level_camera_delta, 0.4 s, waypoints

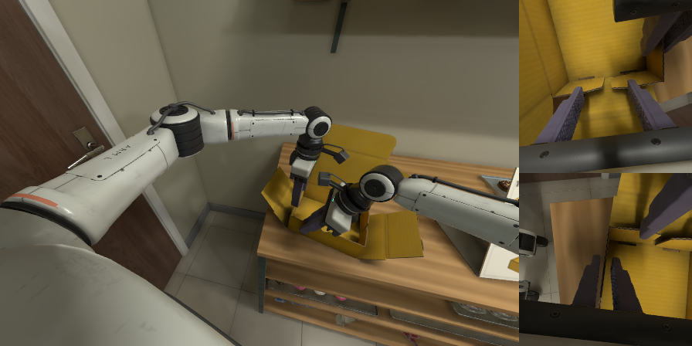R 142 473 297, -37 91 20, 47 0 88, 18. L 134 441 398, 1 100 1, -48 1 -88, 69. Base. Head 28 41. Camera 1347, 0 66 76, 100 0 0

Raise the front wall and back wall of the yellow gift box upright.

R502461497501501500504 L500504501499500501501 B500500500
